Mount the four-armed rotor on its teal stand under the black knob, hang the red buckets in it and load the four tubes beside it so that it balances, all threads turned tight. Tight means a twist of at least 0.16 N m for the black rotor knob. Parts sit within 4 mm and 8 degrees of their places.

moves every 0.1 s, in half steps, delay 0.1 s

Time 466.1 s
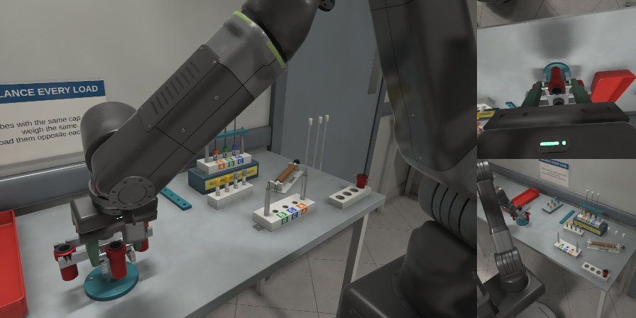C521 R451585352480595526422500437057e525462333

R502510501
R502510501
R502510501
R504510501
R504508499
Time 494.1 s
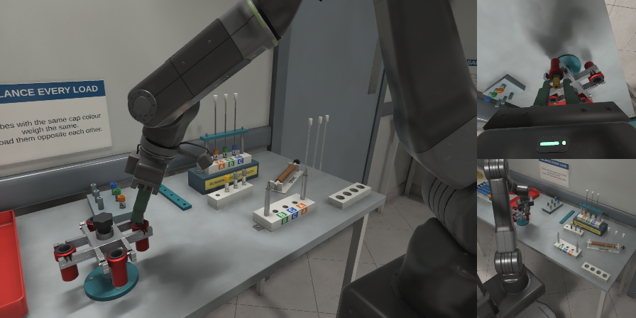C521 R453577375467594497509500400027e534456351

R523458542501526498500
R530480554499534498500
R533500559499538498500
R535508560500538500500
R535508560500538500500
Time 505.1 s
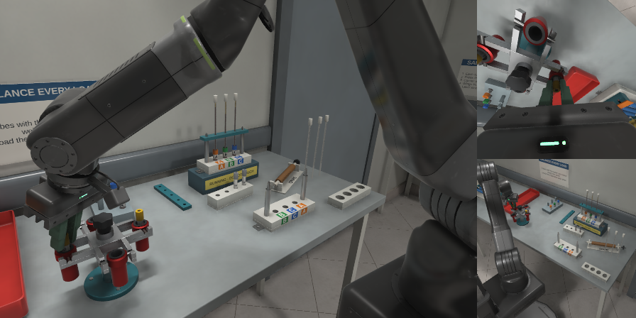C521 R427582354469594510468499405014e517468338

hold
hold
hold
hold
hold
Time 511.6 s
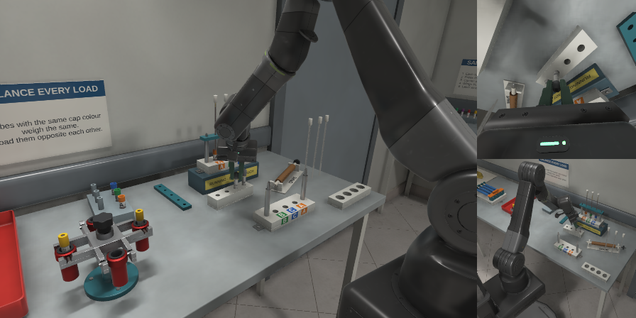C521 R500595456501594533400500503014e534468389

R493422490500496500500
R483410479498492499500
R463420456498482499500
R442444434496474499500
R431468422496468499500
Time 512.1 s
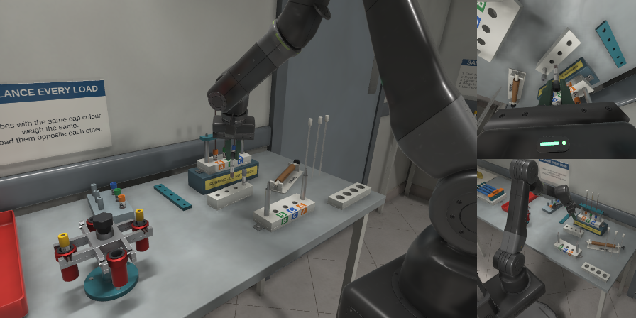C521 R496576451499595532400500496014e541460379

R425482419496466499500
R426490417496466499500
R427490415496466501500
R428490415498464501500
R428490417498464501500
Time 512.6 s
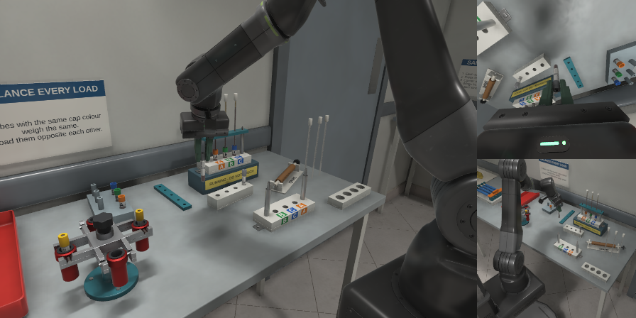C521 R474571427490596527407501463014e537457366

R426492417498466501500
R426492417499466502500
R426490417499466502500
R428490417499466502500
R428490417501464504500
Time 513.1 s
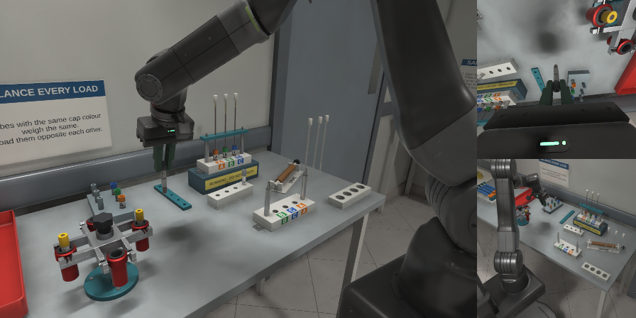C521 R453569404481596522424500435014e531459357

R428490417501466504500
R434490423503468503500
R441492431503472503500
R451492445501476504500
R463494456501482502500
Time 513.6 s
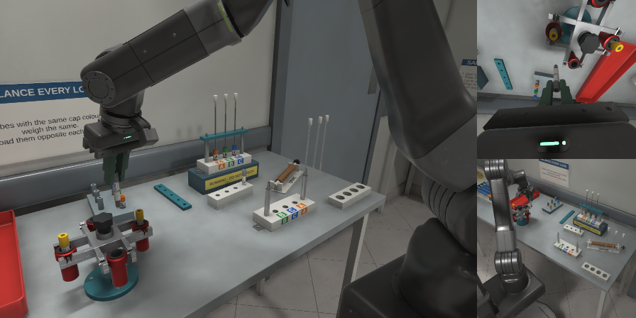C521 R436567385474595517445500417014e526462350

R475496470501488502500
R483496479501492502500
R494496490499496502500
hold
hold
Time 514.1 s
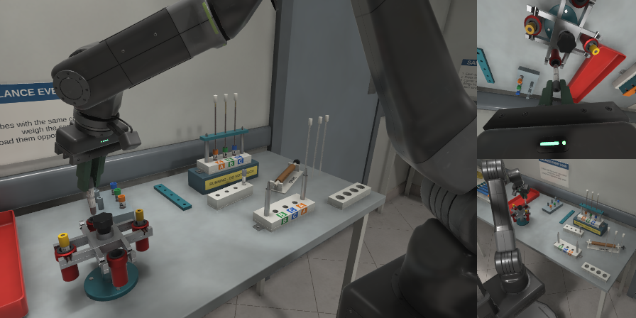C521 R429566378470594515454499411014e523463348

hold
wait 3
R504510499
R506522500
R504530501
R502532501
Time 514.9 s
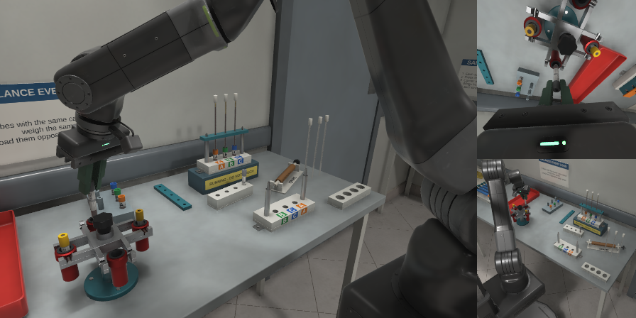C521 R430570378470594515454499411014e522464348

R502534499
R502532499
R502532499
R502528501
R502522501
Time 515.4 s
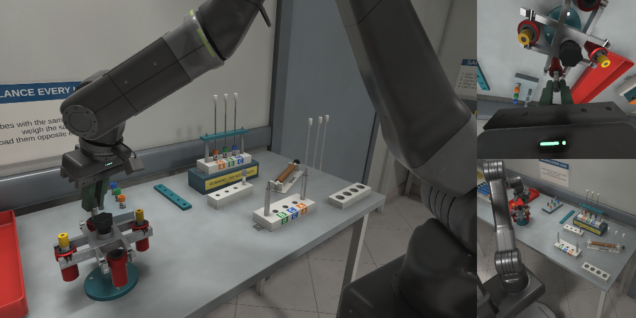C521 R430578378470594515454499411014e518467348

R504514501
R504506499
R502500499
hold
hold
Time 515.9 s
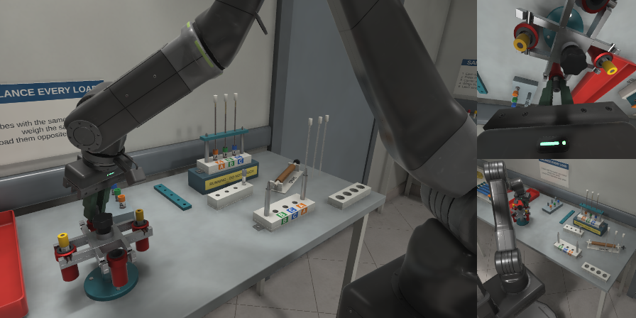C521 R430582378470594515454499411014e517469348

hold
hold
hold
hold
R502498501500500500513
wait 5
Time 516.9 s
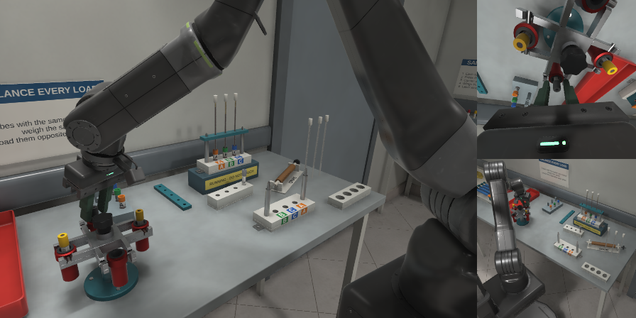C521 R430582378470594515454500411027e516469348

hold
hold
hold
hold
R502474499
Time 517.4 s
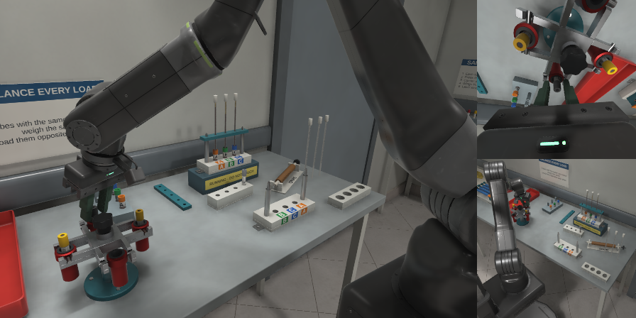C521 R430582378470594515454500411027e516469348

R507450504
R530444527500502500500
R553458555498506501500
R571482572496508501500
R577502580498508501500
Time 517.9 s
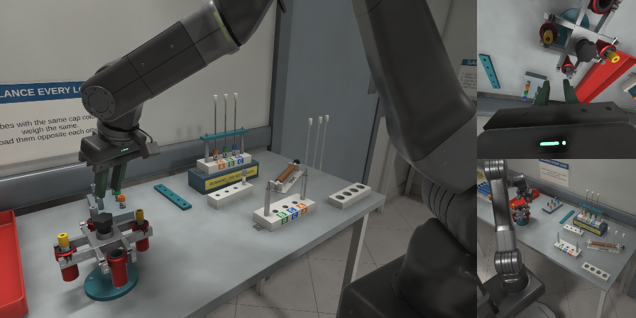C521 R437572386470594515452498413027e524463351

R577510580498508501500
R579510581498508499500
R579510581500510500500
R579510581500510500500
R581512581502510499500
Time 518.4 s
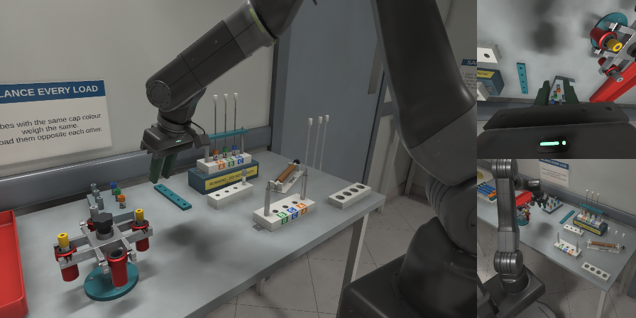C521 R458575407470594515445496417027e533458360

R580512583503510497500
R578510583503510497500
R578510583503510497500
R579510581502510499500
R581510581502510499500
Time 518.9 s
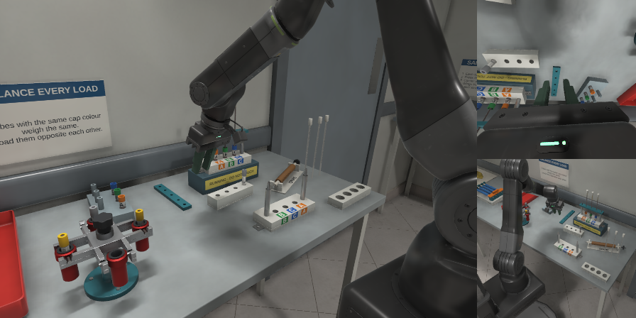C521 R479578430474595519438499422027e540457371

R581510581502510499500
R577510580502510499500
R572510575502508499500
R566508567502508501500
R555506555502506501500
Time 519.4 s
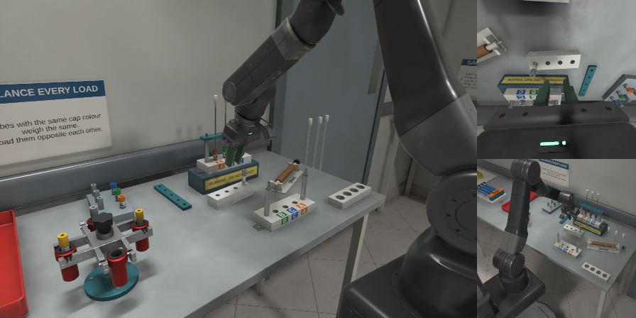C521 R499581451476595522431500427027e546458382

R544504544502504501500
R531504530500504500500
R520502518
R510500507
hold
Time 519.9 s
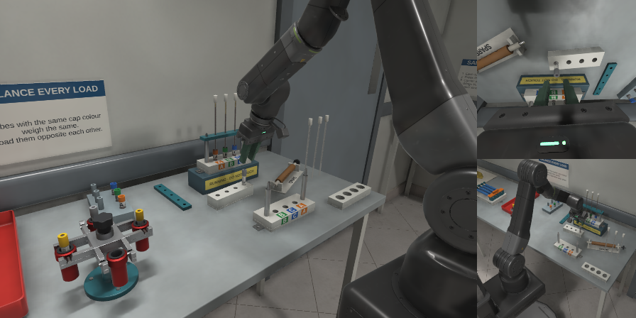C521 R508582460476594523429500430027e549460389

hold
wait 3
R499500498
hold
hold
hold
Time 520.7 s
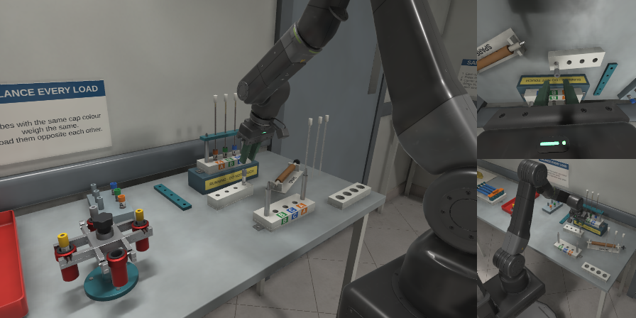C521 R508583460477594523429500430027e549460389

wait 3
R498518501
R493538504502502501500
R493548504
R496544501
R500532500500500500500
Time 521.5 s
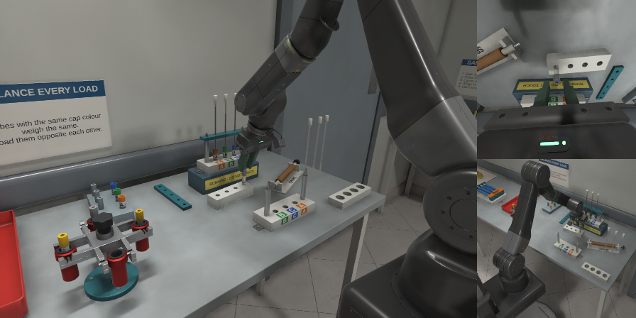C521 R506591461477594524428500430027e545464392

R501522498
hold
R501502498
hold
R502498499500500500482
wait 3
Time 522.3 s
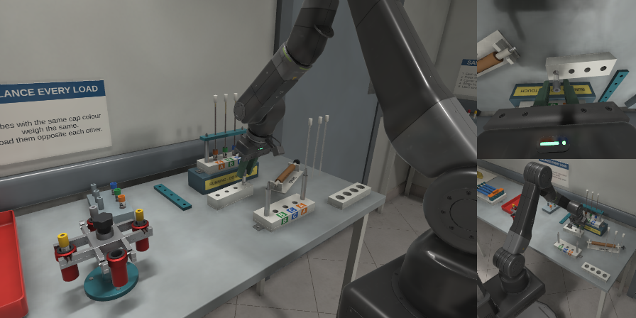C521 R506595461477594524428500430027e543466395

hold
hold
hold
R500500500500500500495
hold
hold
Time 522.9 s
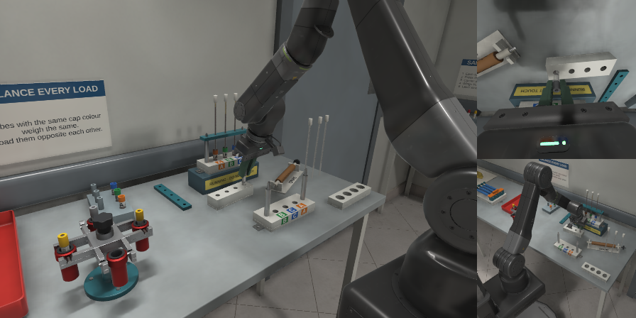C521 R506595461477594524428500430014e543466395

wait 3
R501476498
R499452496
R495428482500498500500
R485422465500496500500
R470438437500492500500
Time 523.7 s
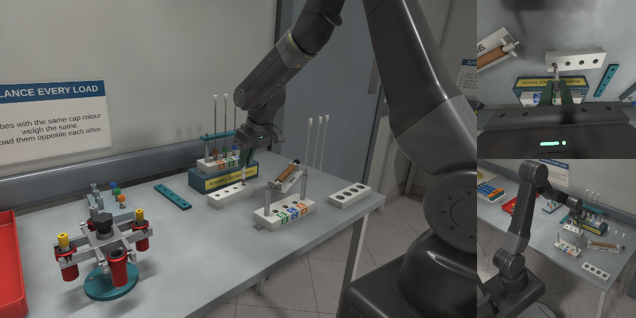C521 R504582458477594524429500429014e548459387

R458464415500490500500
R452478405500488500500
R453480403498488499500
R453480403498488499500
R453482403498488501500
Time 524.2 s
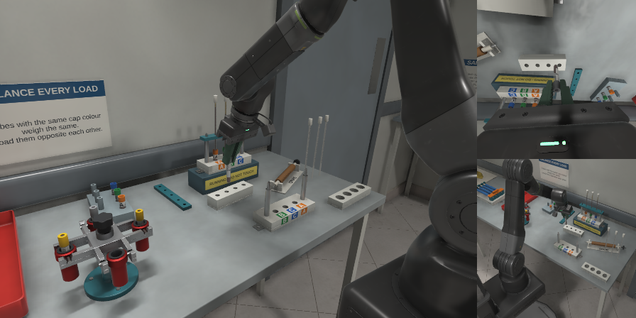C521 R492575433475595521437501422014e548453371

R453482403499486502500
R453482403500488500500
R453482403500488500500
R454482406498488501500
R454480406498488501500
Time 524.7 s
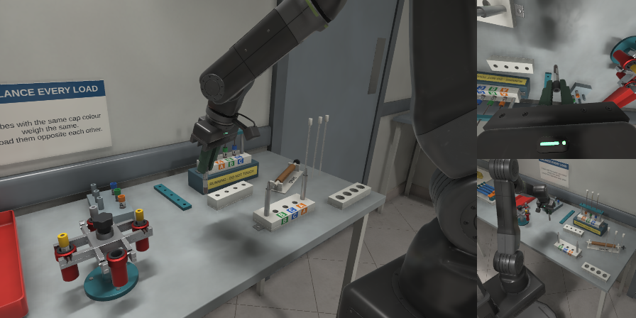C521 R480570410473594519445501416014e549451361

R453482403498488501500
R453482403499486502500
R454482406500486500500
R454480406500488500500
R454482406499488502500
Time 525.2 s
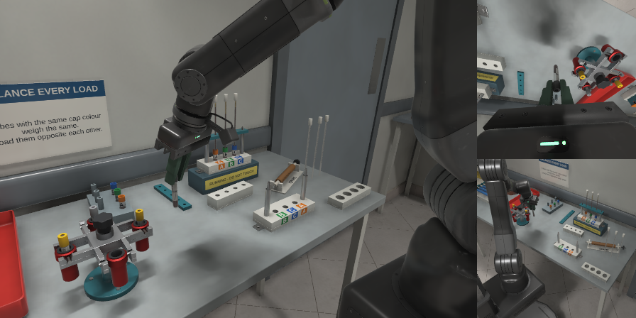C521 R467566385471594515455501411014e548449350

R454482406499488502500
R453482408498488501500
R458484413498488501500
R465490426499490502500
R473504442500492500500
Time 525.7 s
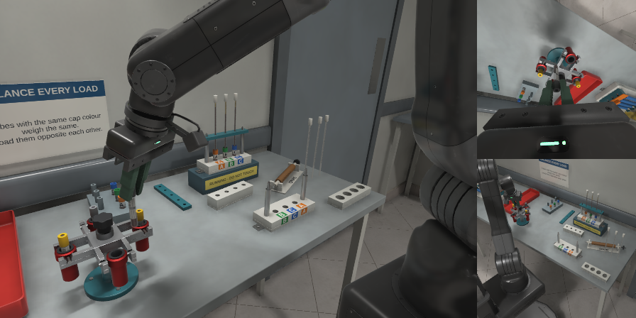C521 R453561358468594512466500406014e545451340

R481518457500494500500
R488522476
R498520491
R502510501
hold
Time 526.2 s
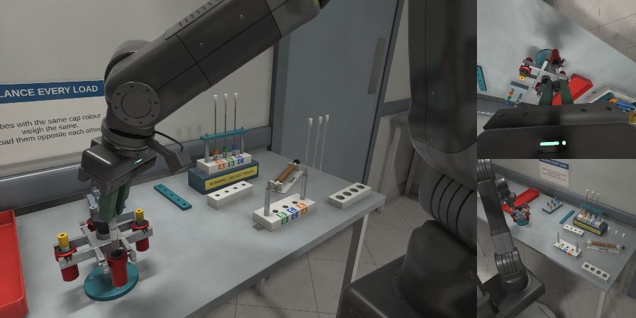C521 R450566352468594511468500405014e541453338

hold
hold
hold
hold
R503498503
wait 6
R502510501
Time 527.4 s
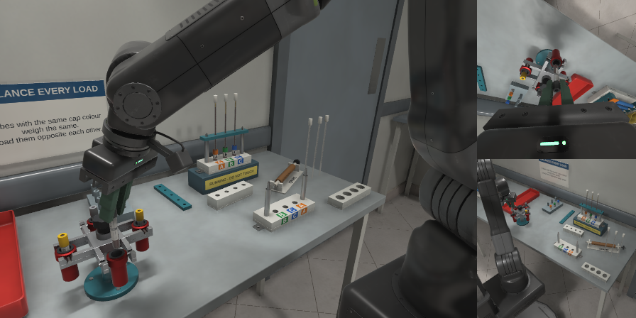C521 R451566352468594511468500405014e541453338

R502524499
R502532499
R502534499
R502534501
R502534501
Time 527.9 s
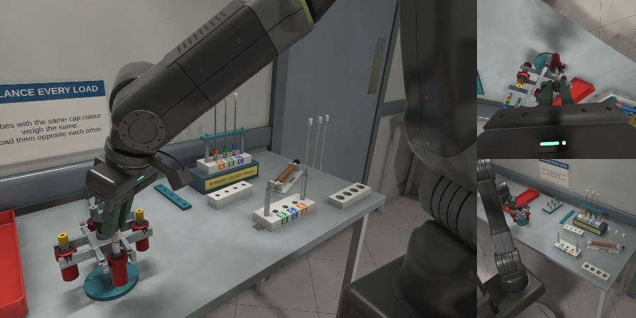C521 R451573352468594511468500405014e537455337

R502532501
R504530501
R502524501
R502516501
hold
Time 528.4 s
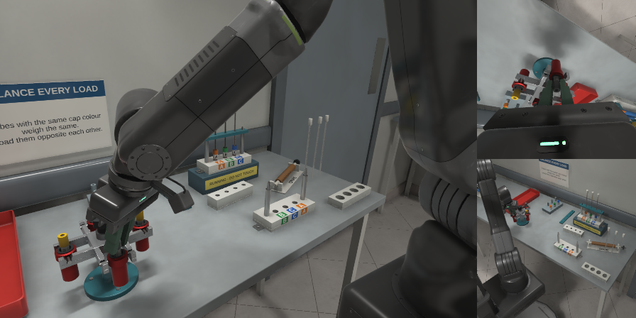C521 R451581352468594511468500405014e531458337

hold
hold
R502500501
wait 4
R502500501500500500513
hold
hold
hold
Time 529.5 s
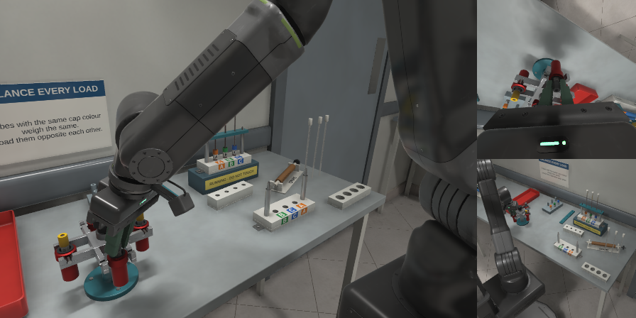C521 R451582352468594511468500405014e531458337

hold
hold
hold
hold
hold
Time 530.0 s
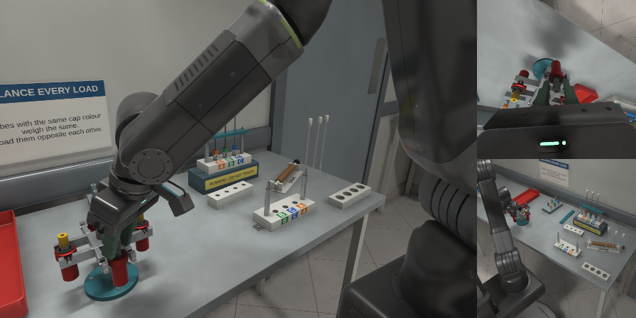C521 R451582352468594511468500405027e531458337

R502478501
R502454501
R504428501
R508414500500500500510
R521408498498500499500
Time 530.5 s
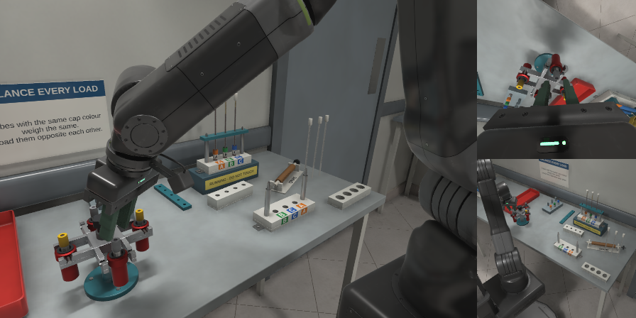C521 R451571352468594511468500405027e536455337

R538412496498500499527
R557426496498500499500
R572442495496500499515
R574460496
R570476495496500499509
